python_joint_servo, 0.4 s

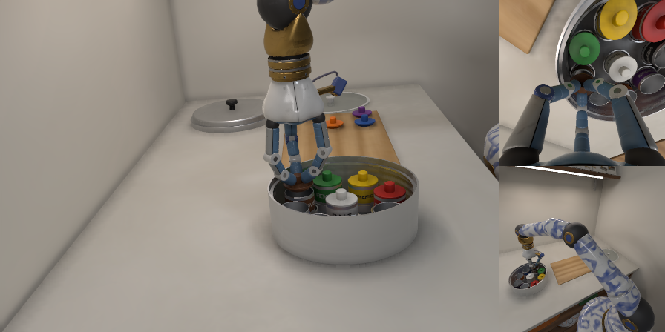R joints -21 49 15 60 -12 72 -66, 582 282 74, 0 0 -100, -18 98 0, 8, tips 0 -11 146, 10 6 146, -12 7 146. Torso joints 459. Base. Camera 547 1025 388, 13 -92 -37, -99 -10 -10
arm.servo_j([-0.364, 0.859, 0.266, 1.052, -0.214, 1.259, -1.147])
arm.gripper.move(0.008)
arm.move_thumb(0.000, -0.011, 0.146)
arm.move_index(0.010, 0.006, 0.146)
arm.move_middle(-0.012, 0.007, 0.146)
torso.move(0.459)
base.move(0.000, 0.000, 0.000)

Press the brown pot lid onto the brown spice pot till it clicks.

arm.servo_j([-0.365, 0.886, 0.262, 1.077, -0.219, 1.208, -1.141])
arm.gripper.move(0.000)
arm.move_thumb(0.000, 0.003, 0.138)
arm.move_index(-0.008, -0.003, 0.134)
arm.move_middle(0.007, -0.005, 0.133)
